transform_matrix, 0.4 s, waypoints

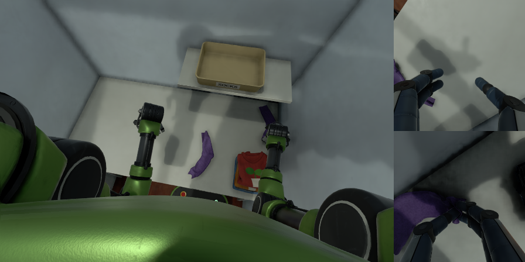R 508 -310 40, 0 0 -100, -90 43 0, 0, tips 0 -7 145, 12 2 147, -12 3 146. L 422 282 172, 0 0 -100, 74 67 0, 56, tips 0 37 146, 12 -36 147, -12 -36 147. Base. Camera 91 11 967, 39 7 -92, 19 -98 0
right matrix: -0.429 -0.903 -0.002 0.508 -0.903 0.429 0.000 -0.310 0.001 0.002 -1.000 0.040; gripper: 0.000; thumb: 0.000 -0.007 0.145; index: 0.012 0.002 0.147; middle: -0.012 0.003 0.146
left matrix: -0.671 0.742 0.000 0.422 0.742 0.671 0.002 0.282 0.002 0.001 -1.000 0.172; gripper: 0.056; thumb: 0.000 0.037 0.146; index: 0.012 -0.036 0.147; middle: -0.012 -0.036 0.147
base: 0.000 0.000 0.000

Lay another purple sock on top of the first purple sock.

right matrix: -0.428 -0.904 -0.004 0.504 -0.904 0.428 0.000 -0.300 0.002 0.003 -1.000 0.097; thumb: 0.000 0.021 0.127; index: 0.012 -0.022 0.133; middle: -0.012 -0.018 0.133
left matrix: -0.671 0.742 0.000 0.422 0.742 0.671 0.002 0.282 0.001 0.001 -1.000 0.172; thumb: 0.000 0.038 0.146
